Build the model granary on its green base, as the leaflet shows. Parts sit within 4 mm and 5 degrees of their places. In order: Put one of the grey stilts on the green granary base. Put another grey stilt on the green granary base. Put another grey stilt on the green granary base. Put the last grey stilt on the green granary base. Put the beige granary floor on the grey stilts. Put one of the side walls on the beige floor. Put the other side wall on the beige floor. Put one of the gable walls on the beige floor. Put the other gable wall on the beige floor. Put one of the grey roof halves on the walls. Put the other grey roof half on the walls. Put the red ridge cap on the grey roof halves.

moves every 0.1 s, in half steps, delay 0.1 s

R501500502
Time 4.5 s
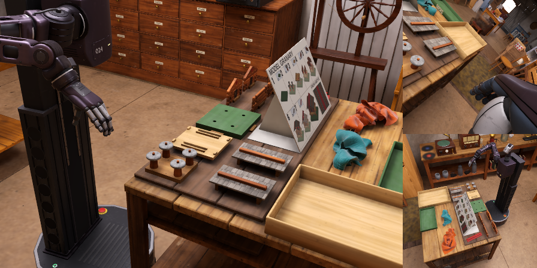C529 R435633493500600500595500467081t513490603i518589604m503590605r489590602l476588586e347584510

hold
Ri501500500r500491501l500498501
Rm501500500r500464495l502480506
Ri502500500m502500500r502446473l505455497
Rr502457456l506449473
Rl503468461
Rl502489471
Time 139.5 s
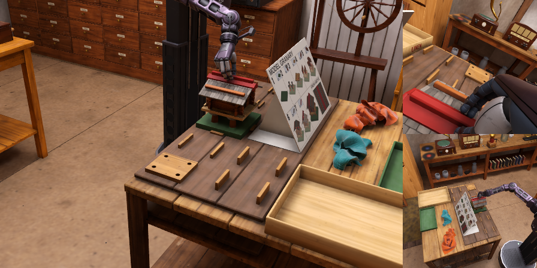C529 R530643611524595482449497414021t512519605i519553605m506554605r492535548l482534544e481585683

R501494504t501498500i501506500m500506500r500500503
R498482506t500486500i501517500m500517500r500500502l500500501
R494464507t500474500i500527500m500528500r500500502l500500501
R494442509501492504500t500473498i500528499m500528500r500500502l500500501
R497428512504480509500l501500501
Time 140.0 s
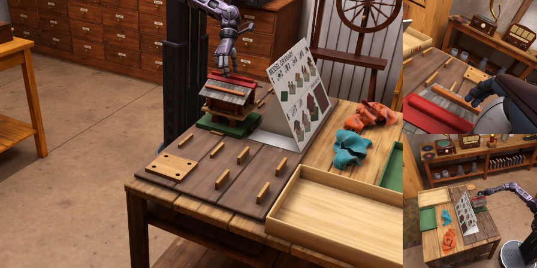C529 R529638612524595482449497414062t513502606i520577606m506577606r492534552l481533548e480584684

R493432519506468516500r500500502l501500501
R487446526507458520500
R485454527507454520500l500500501
R484460529509456521500t500499500r500500501
R487466526507460520500
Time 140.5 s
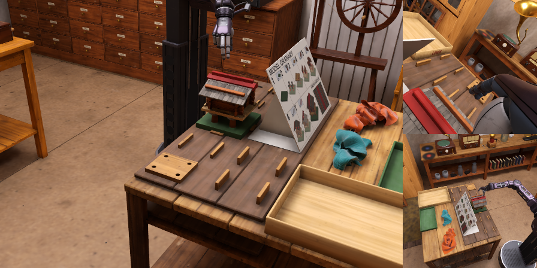C529 R525623617512599494482496402081t513490603i520589604m506590605r492534555l482533549e472580686

R490474522506466518500
R493482517505476514500
R495486511502484507500
R498492508501492502500
hold
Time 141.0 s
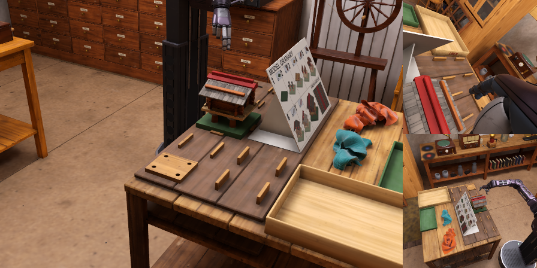C529 R523617622501600500507500400081t513489603i520589604m506590605r492534555l482533550e467580688

hold
hold
hold
hold
hold
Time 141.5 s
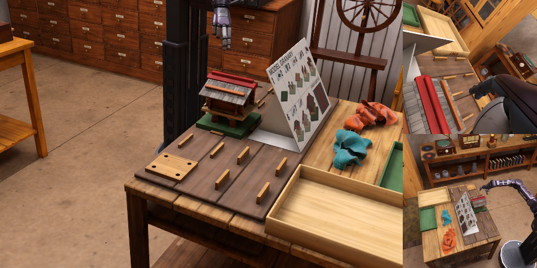C529 R523617622500600500507500400081t513489603i520589604m506590605r492534555l482533550e467580688

hold
hold
hold
hold
hold
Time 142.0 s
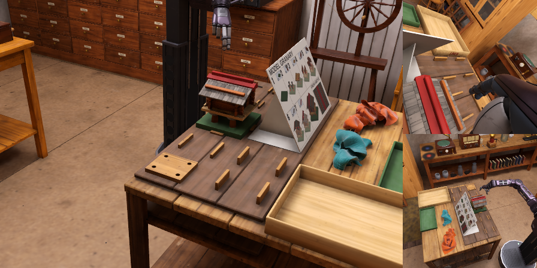C529 R523617622500600500507500400081t513489603i520589604m506590605r492534555l482533550e467580688

done
